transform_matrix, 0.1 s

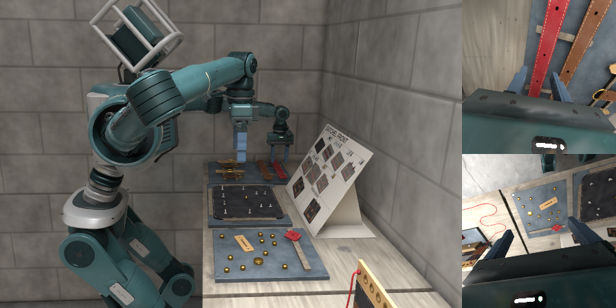R 333 -251 284, 0 0 -100, 0 100 0, 110. L 578 449 52, 1 -1 -100, -100 0 -1, 47. Base. Camera 244 -1192 539, 7 96 -27, 100 -7 2
right matrix: -1.000 0.000 0.001 0.333 0.000 1.000 0.000 -0.251 -0.001 0.000 -1.000 0.284; gripper: 0.110
left matrix: 0.002 -1.000 0.005 0.578 -1.000 -0.002 -0.011 0.449 0.011 -0.005 -1.000 0.052; gripper: 0.047
base: 0.000 0.000 0.000

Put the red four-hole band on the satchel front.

right matrix: -1.000 0.001 0.001 0.333 0.001 1.000 0.000 -0.250 -0.001 0.000 -1.000 0.284
left matrix: 0.003 -1.000 0.004 0.575 -1.000 -0.003 -0.011 0.452 0.011 -0.004 -1.000 0.032
